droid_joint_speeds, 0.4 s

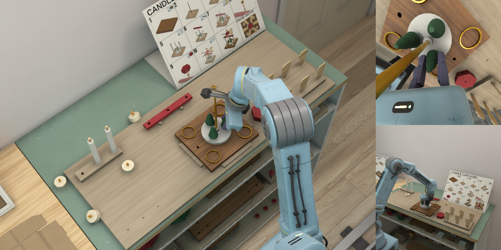R joints 21 23 -6 110 14 54 70, 512 -153 91, 21 24 -95, 77 -64 1, 22. Torso joints 451. Base. Camera -111 452 1400, 44 -32 -84, -65 -76 -5

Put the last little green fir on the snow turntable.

[0.00, 0.02, 0.00, 0.01, 0.02, -0.03, -0.01, 1.00, 0.000, 0.000, 0.000, 0.000]
